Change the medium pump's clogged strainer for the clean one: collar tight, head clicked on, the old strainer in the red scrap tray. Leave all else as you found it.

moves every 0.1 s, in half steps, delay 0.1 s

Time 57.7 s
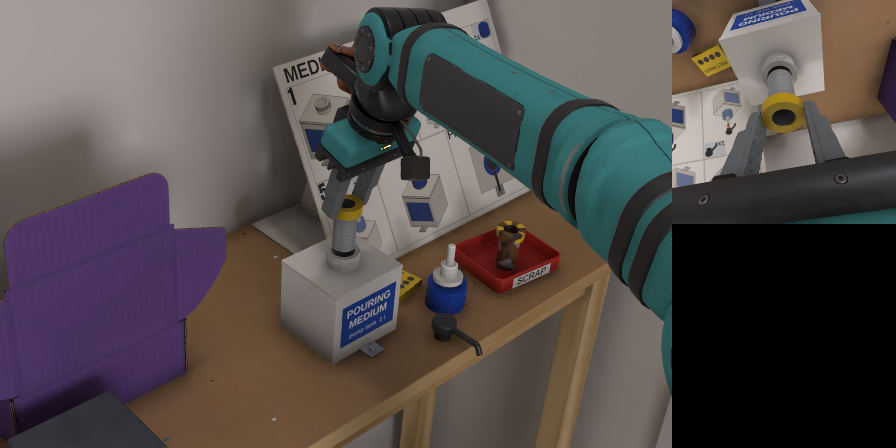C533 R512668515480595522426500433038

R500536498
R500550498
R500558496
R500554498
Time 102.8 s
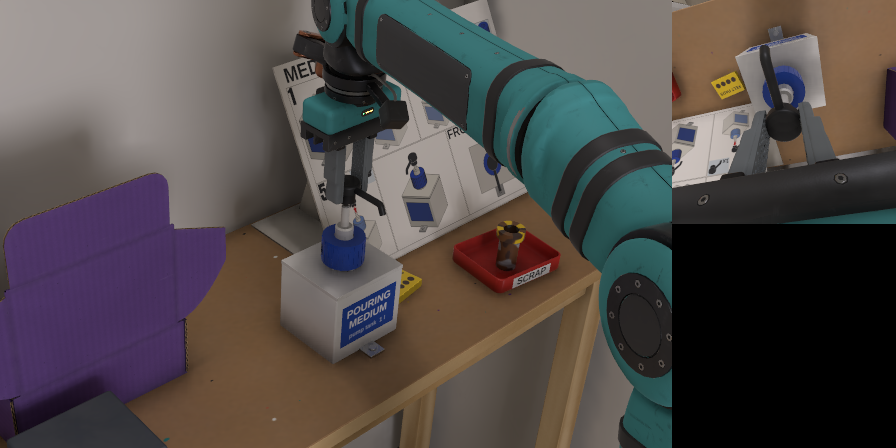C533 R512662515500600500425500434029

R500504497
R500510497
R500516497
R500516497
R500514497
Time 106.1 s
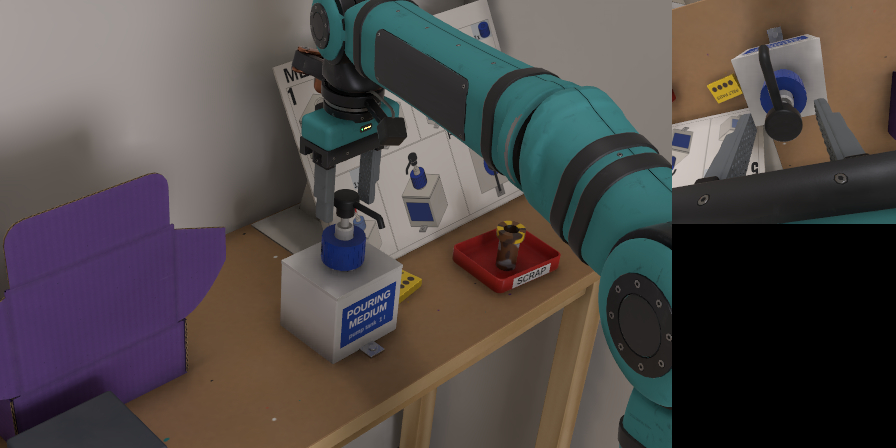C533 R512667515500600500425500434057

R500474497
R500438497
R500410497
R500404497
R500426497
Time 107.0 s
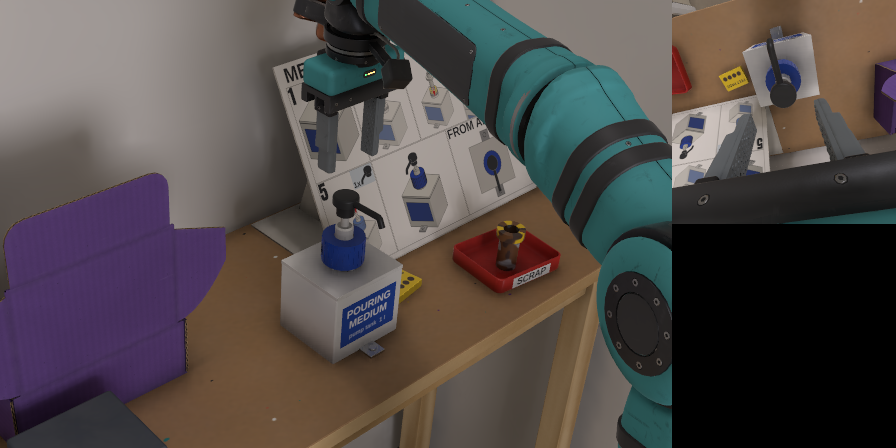C533 R512651515500600500425500434057

hold
hold
hold
hold
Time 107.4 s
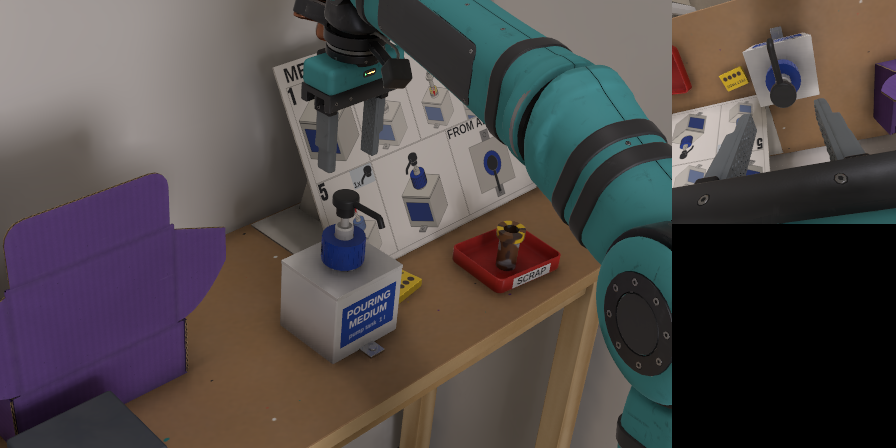C533 R512651515500600500425500434057

hold
hold
hold
hold
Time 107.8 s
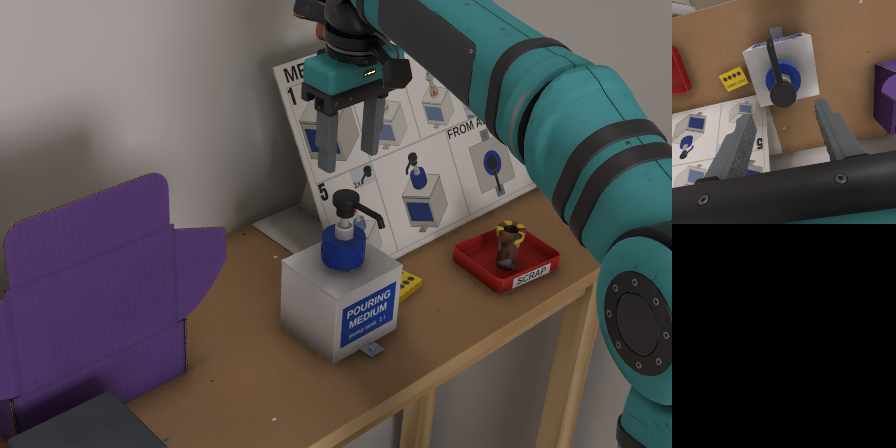C533 R512651515500600500425500434057

done
